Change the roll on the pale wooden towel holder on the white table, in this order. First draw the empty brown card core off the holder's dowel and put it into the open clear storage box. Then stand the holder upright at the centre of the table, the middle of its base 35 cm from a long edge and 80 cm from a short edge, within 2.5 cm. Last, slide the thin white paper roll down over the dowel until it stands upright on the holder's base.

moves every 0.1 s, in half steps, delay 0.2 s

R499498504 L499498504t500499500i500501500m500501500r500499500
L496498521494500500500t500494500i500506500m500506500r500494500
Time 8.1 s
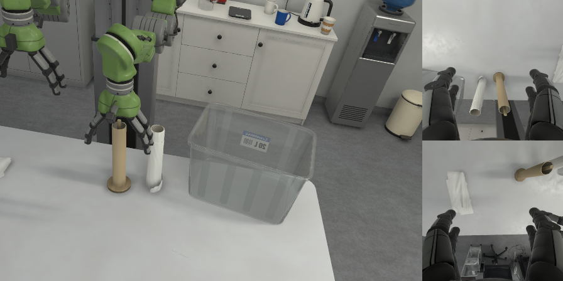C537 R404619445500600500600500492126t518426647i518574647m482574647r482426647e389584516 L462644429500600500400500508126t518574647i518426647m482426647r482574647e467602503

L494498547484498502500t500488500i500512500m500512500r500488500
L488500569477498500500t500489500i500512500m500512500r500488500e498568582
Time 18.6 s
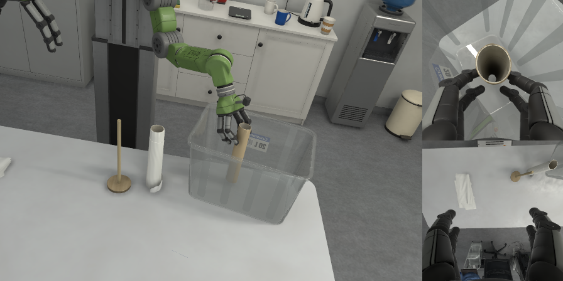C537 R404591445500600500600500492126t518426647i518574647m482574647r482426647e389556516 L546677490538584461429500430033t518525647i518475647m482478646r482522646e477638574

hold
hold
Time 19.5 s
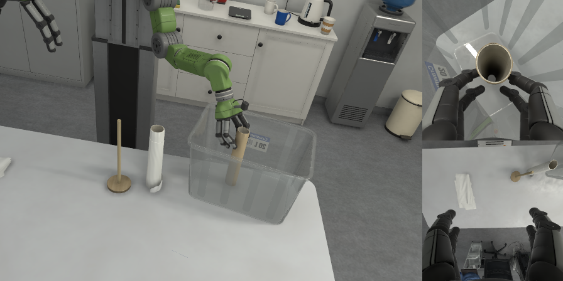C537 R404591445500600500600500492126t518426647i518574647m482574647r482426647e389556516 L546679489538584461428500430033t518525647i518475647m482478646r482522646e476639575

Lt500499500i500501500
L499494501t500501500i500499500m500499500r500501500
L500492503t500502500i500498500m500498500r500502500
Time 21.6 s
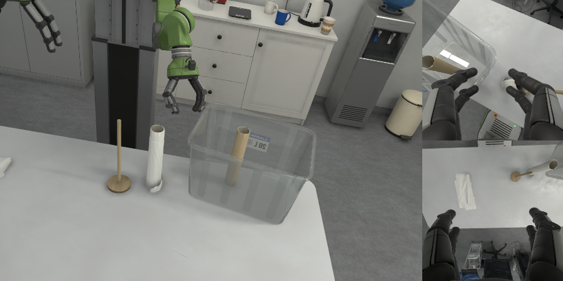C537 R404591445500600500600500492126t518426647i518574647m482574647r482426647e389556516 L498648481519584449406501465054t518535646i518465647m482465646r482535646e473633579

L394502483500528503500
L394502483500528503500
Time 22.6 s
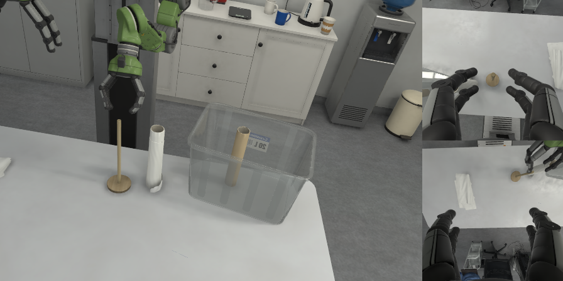C537 R403591445500600500600500492126t518426647i518574647m482574647r482426647e389556516 L453648473499585447400501504054t518535646i518465647m482465646r482535646e471632572

hold
L500520500t500497500i500503500m500502500r500498500
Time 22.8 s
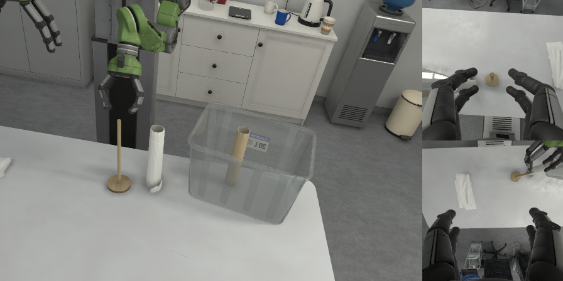C537 R404591445500600500600500492126t518426647i518574647m482574647r482426647e389556516 L453648473498585447400500504054t518535646i518465647m482465646r482535646e472632572

L500542500t500492500i500508500m500508500r500492500
L501558501t500494500i500505500m500505500r500495500
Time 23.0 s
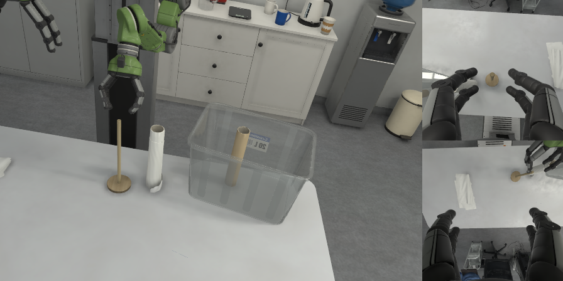C537 R404591445500600500600500492126t518426647i518574647m482574647r482426647e389556516 L453649473498585447400500504054t518535646i518465647m482465646r482535646e472632572

L500562503497500500500i500506499m500506499r500494499
L500554503t500499500i500502500m500501500r500499500
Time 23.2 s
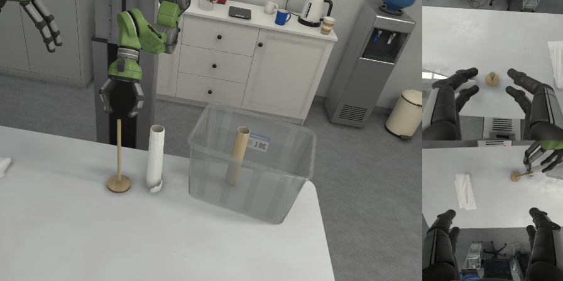C537 R404591445500600500600500492126t518426647i518574647m482574647r482426647e389556516 L453653473498585447400500504048t518532646i518468647m482468646r482532646e472634574

L500540503t500495500i500505500m500504500r500496500
L500522503m500504501r500496501
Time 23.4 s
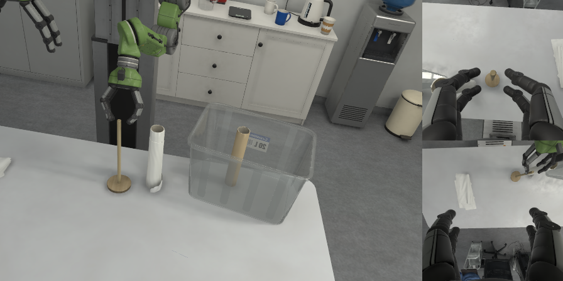C537 R404591445500600500600500492126t518426647i518574647m482574647r482426647e389556516 L453660473498584446400500504041t518529646i518471646m482471646r482529646e473635576

Lt500496500i500504500
Li500503500m500503500r500497500
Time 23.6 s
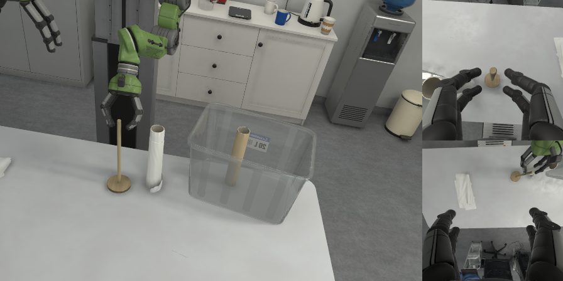C537 R404591445500600500600500492126t518426647i518574647m482574647r482426647e389556516 L453664473498584446400500504038t518527646i518473646m482472646r482528646e473636578

Lt500496499i500506499m500505499r500495499
Lt500498499i500502499m500503499r500497499
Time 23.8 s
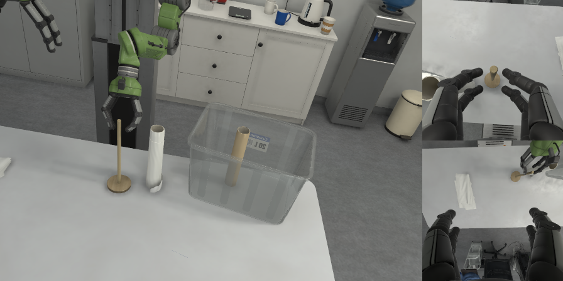C537 R404591445500600500600500492126t518426647i518574647m482574647r482426647e389556516 L453666473498584446400500504032t518524646i518476646m482475647r482525647e473636578

L497500503t500499500i500501500m500502500r500498500
Lt500497501i500503501m500504501r500496501
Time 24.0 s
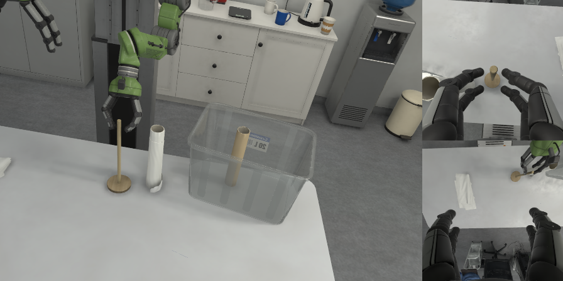C537 R404591445500600500600500492126t518426647i518574647m482574647r482426647e389556516 L453665473498584446400500504029t518523646i518478646m482477646r482523646e473636578

L497500503
Lt500496500i500504500m500505500r500495500
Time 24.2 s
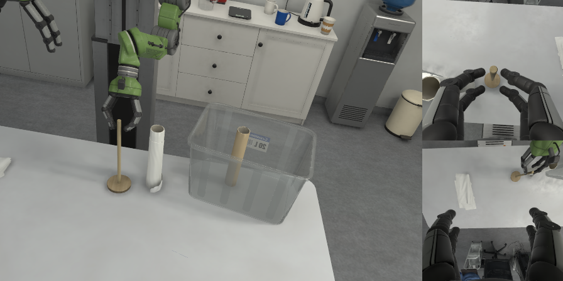C537 R404591445500600500600500492126t518426647i518574647m482574647r482426647e389556516 L453666473498584446400500504026t518521646i518479646m482479646r482521646e473636578

Lt500495500i500505500m500506500r500494500
Lt500495500i500505500m500506500r500494500
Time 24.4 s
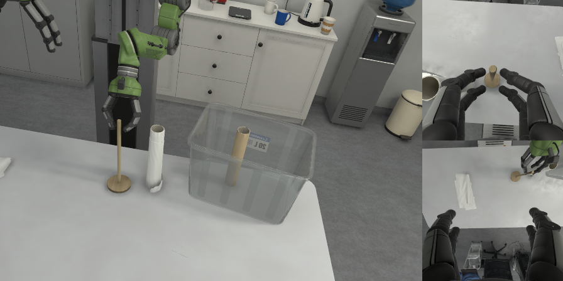C537 R404591445500600500600500492126t518426647i518574647m482574647r482426647e389556516 L453666473498584446400500504022t518519647i518481647m482481647r482519647e473637578

Lt500495500i500505500m500505500r500495500
Lt500495500i500505500m500506500r500494500
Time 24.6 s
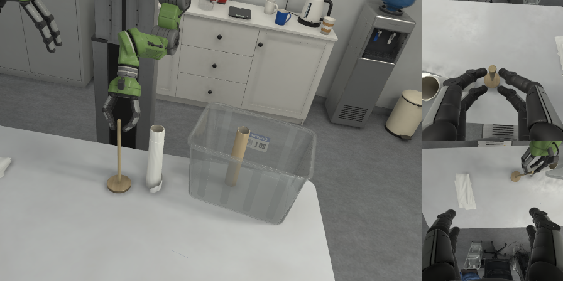C537 R404591445500600500600500492126t518426647i518574647m482574647r482426647e389556516 L453666473498584446400500504017t518517646i518483647m482484647r482516647e473637578

Lt500495500i500505500m500506500r500494500
Lt500500499i500501500m500506500r500494500
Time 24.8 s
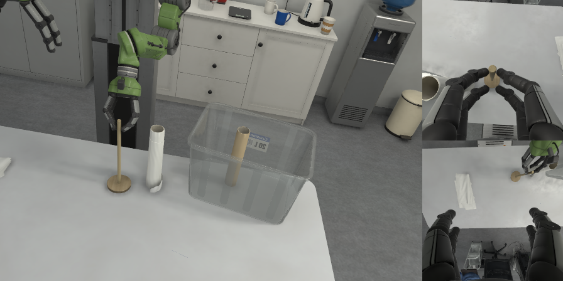C537 R404591445500600500600500492126t518426647i518574647m482574647r482426647e389556516 L453666473498584446400500504011t518513647i518486647m482487647r482513647e473637578

L500500503t500499499i500502499m500503499r500497499
Lt500495498i500508497m500505497r500495497
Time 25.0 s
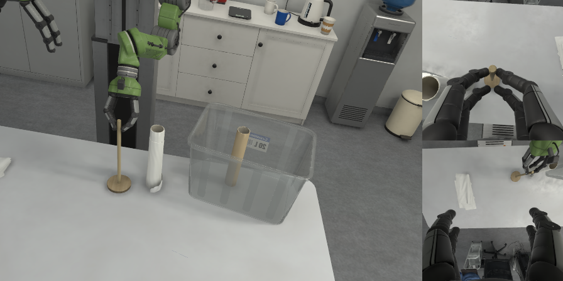C537 R404591445500600500600500492126t518426647i518574647m482574647r482426647e389556516 L453666473498584446400500504008t518511647i518487647m482490647r482510647e473637578

Lt500493498i500509497m500506497r500494497
hold
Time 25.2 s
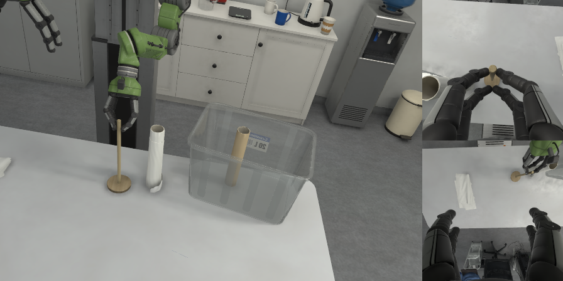C537 R404591445500600500600500492126t518426647i518574647m482574647r482426647e389556516 L453666473498584446400500504009t518512647i518487647m482493647r482507647e473637578

hold
L499492501
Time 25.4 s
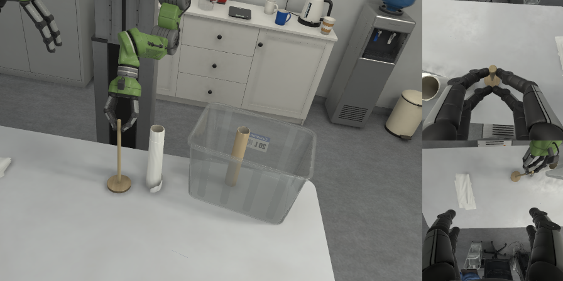C537 R404591445500600500600500492126t518426647i518574647m482574647r482426647e389556516 L453666473498584446400500504007t518511647i518488647m482494646r482506646e473637578

L497486500
L494480494500502500500
